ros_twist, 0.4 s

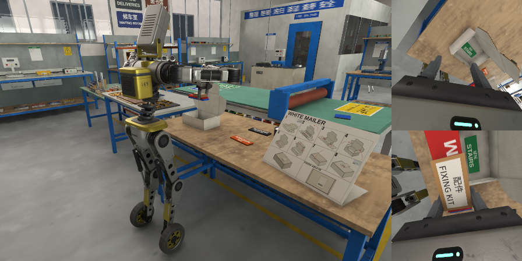R 378 -113 250, 1 24 -97, 100 -10 -1, 55. L 486 238 296, -1 -36 -93, 46 -83 31, 69. Base. Camera -779 -1121 576, 69 64 -35, 68 -74 -1

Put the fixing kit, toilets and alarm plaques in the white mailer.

right_twist: {linear: {x: 0.144, y: 0.101, z: -0.188}, angular: {x: -0.01, y: -0.01, z: -0.05}}
right_gripper: {position: 0.045}
left_twist: {linear: {x: 0.029, y: -0.011, z: 0.010}, angular: {x: -0.12, y: 0.15, z: 0.14}}
left_gripper: {position: 0.069}
cmd_vel: {linear: {x: 0.000, y: 0.000}, angular: {z: 0.000}}
